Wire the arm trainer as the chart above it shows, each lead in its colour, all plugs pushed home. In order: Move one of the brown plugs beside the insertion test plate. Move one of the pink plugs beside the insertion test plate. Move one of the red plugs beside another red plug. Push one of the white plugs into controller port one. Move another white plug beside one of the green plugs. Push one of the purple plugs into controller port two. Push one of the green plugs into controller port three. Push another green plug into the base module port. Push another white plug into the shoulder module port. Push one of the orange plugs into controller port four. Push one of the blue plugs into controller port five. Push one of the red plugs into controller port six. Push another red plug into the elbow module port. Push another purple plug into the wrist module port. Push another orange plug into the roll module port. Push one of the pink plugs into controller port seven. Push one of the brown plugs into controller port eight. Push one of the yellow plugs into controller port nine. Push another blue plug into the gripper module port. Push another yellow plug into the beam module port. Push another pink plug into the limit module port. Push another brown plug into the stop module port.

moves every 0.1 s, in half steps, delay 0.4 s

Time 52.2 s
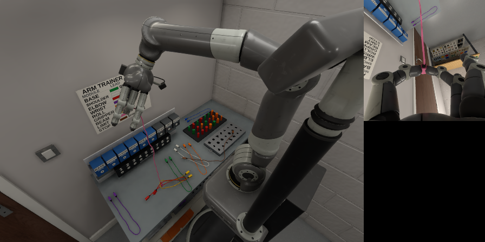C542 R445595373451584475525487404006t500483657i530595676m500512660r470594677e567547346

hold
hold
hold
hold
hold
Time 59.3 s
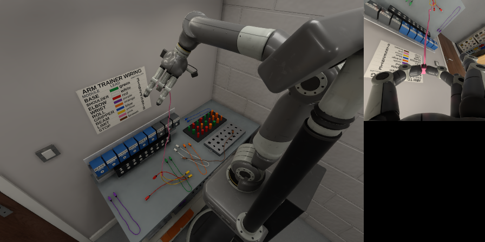C542 R474597414447585503479490403007t500482657i530594677m500512661r470593677e578548341

hold
hold
hold
hold
hold
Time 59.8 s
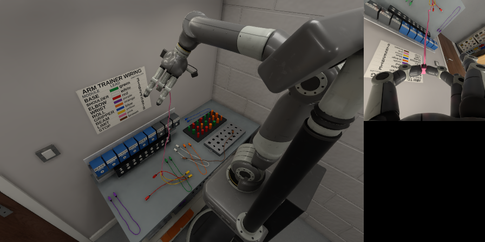C542 R474597414447585503479490403007t500482657i530594677m500512661r470593677e578548341

hold
hold
hold
hold
hold
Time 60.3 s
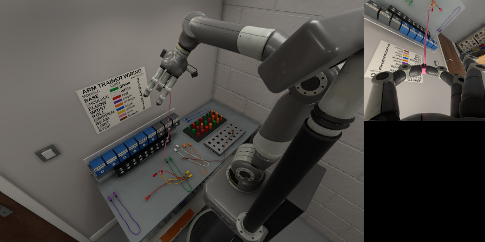C542 R474597414447585503479490403007t500482657i530594677m500512661r470593677e578548341

hold
hold
hold
hold
hold
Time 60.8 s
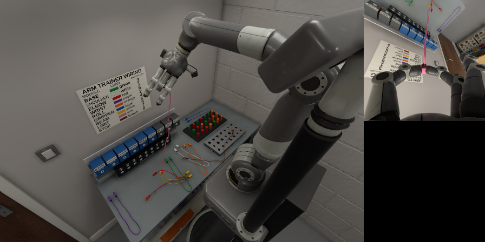C542 R474597414447585503479490403007t500482657i530594677m500512661r470593677e578548341

hold
hold
hold
hold
hold
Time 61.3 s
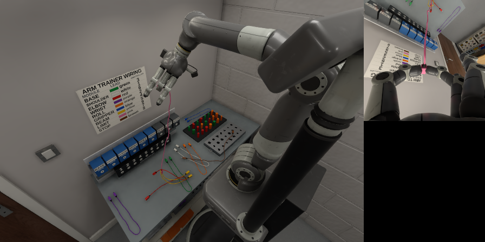C542 R474597414447585503479490403007t500482657i530594677m500512661r470593677e578548341

hold
hold
hold
hold
hold
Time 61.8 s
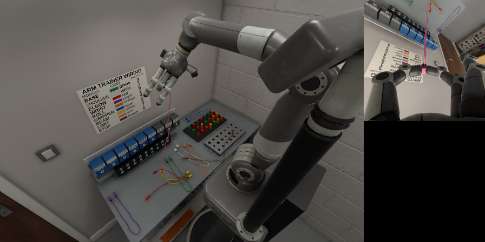C542 R474597414447585503479490403007t500482657i530594677m500512661r470593677e578548341

hold
hold
hold
hold
hold
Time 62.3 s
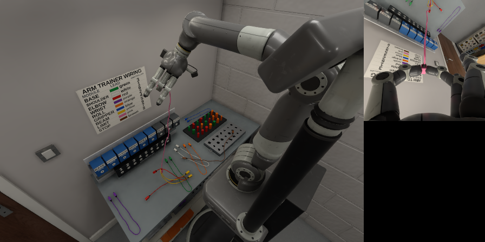C542 R474597414447585503479490403007t500482657i530594677m500512661r470593677e578548341

hold
hold
hold
hold
hold
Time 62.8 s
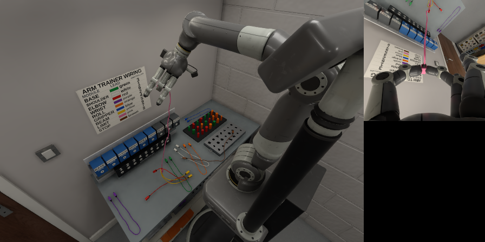C542 R474597414447585503479490403007t500482657i530594677m500512661r470593677e578548341

hold
hold
hold
hold
hold
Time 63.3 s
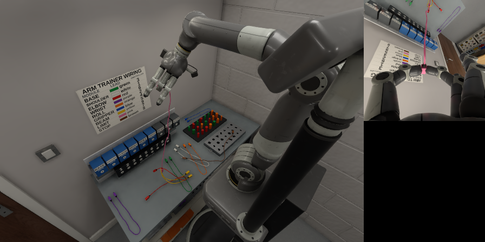C542 R474597414447585503479490403007t500482657i530594677m500512661r470593677e578548341

hold
hold
hold
hold
hold
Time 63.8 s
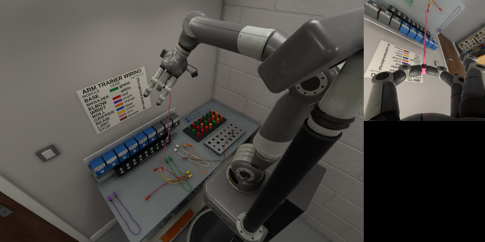C542 R474597414447585503479490403007t500482657i530594677m500512661r470593677e578548341

hold
hold
hold
hold
hold
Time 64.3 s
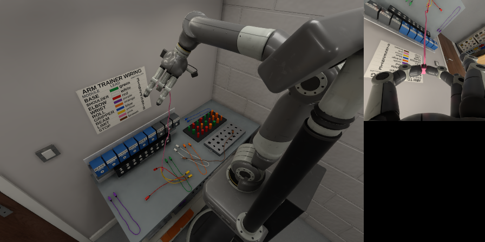C542 R474597414447585503479490403007t500482657i530594677m500512661r470593677e578548341

hold
hold
hold
hold
hold
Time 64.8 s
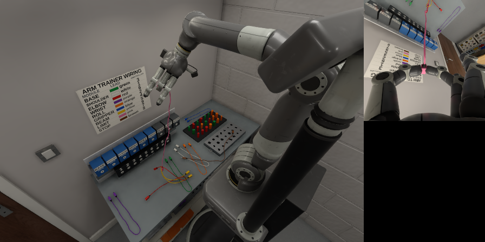C542 R474597414447585503479490403007t500482657i530594677m500512661r470593677e578548341

hold
hold
hold
hold
hold
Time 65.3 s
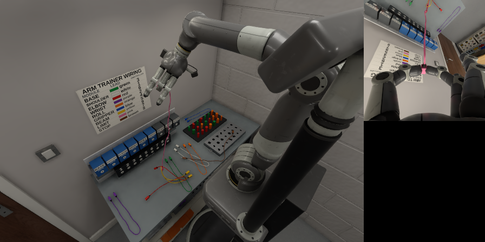C542 R474597414447585503479490403007t500482657i530594677m500512661r470593677e578548341

hold
hold
hold
hold
hold
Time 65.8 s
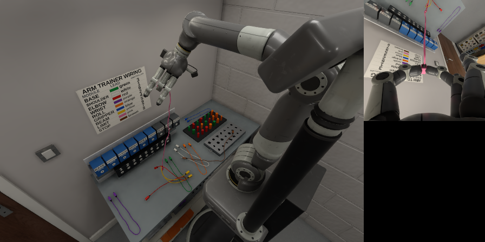C542 R474597414447585503479490403007t500482657i530594677m500512661r470593677e578548341

hold
hold
hold
hold
hold
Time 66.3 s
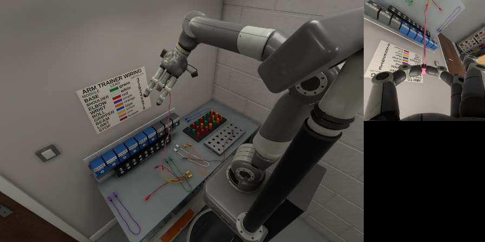C542 R474597414447585503479490403007t500482657i530594677m500512661r470593677e578548341

hold
hold
hold
hold
hold
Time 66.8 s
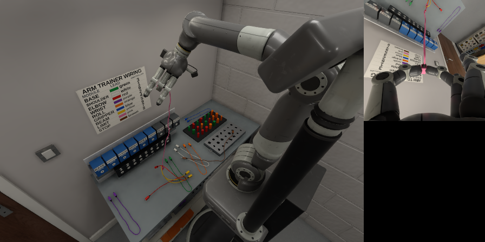C542 R474597414447585503479490403007t500482657i530594677m500512661r470593677e578548341

hold
hold
hold
hold
hold
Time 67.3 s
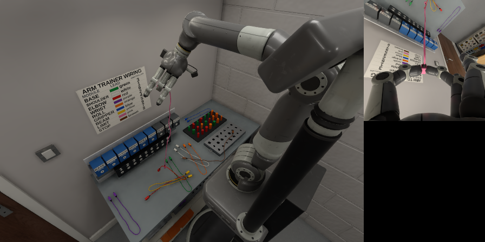C542 R474597414447585503479490403007t500482657i530594677m500512661r470593677e578548341

hold
hold
hold
hold
hold
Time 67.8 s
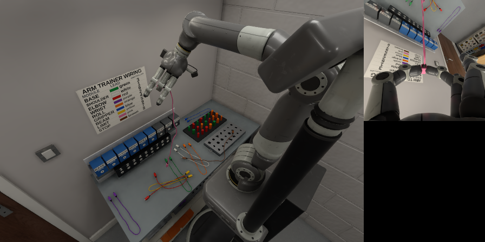C542 R474597414447585503479490403007t500482657i530594677m500512661r470593677e578548341

hold
hold
hold
hold
hold
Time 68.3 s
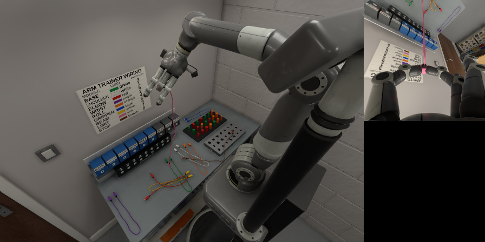C542 R474597414447585503479490403007t500482657i530594677m500512661r470593677e578548341

hold
hold
hold
hold
hold
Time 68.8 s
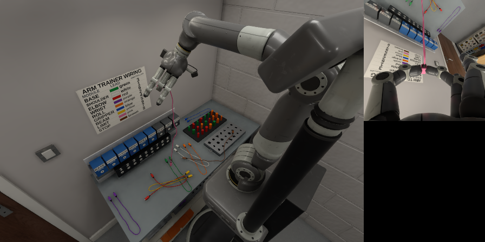C542 R474597414447585503479490403007t500482657i530594677m500512661r470593677e578548341

hold
hold
hold
hold
hold
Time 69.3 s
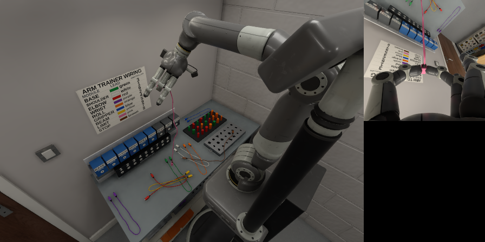C542 R474597414447585503479490403007t500482657i530594677m500512661r470593677e578548341

hold
hold
hold
hold
hold
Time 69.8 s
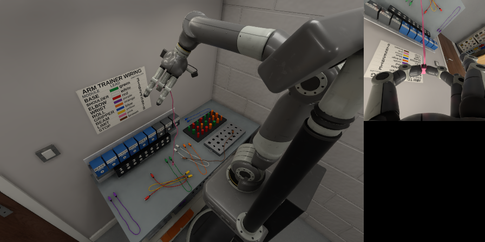C542 R474597414447585503479490403007t500482657i530594677m500512661r470593677e578548341

hold
hold
hold
hold
hold
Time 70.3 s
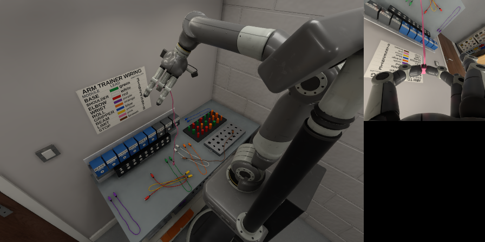C542 R474597414447585503479490403007t500482657i530594677m500512661r470593677e578548341

hold
hold
hold
hold
hold
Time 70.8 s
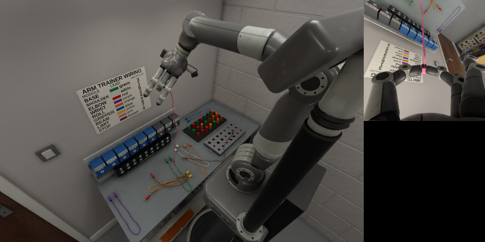C542 R474597414447585503479490403007t500482657i530594677m500512661r470593677e578548341

hold
hold
hold
hold
hold
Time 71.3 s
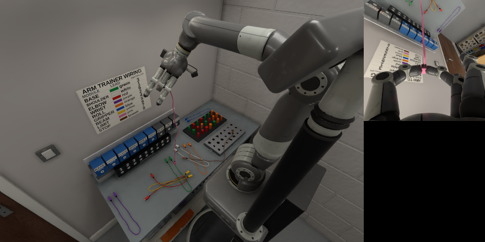C542 R474597414447585503479490403007t500482657i530594677m500512661r470593677e578548341

hold
hold
hold
hold
hold
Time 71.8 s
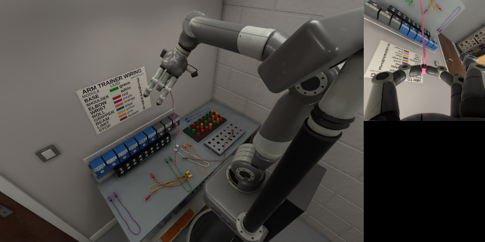C542 R474597414447585503479490403007t500482657i530594677m500512661r470593677e578548341

hold
R509506513
R519514528
R532524549498504496500
R543534566497508494500
R552540575497510492500
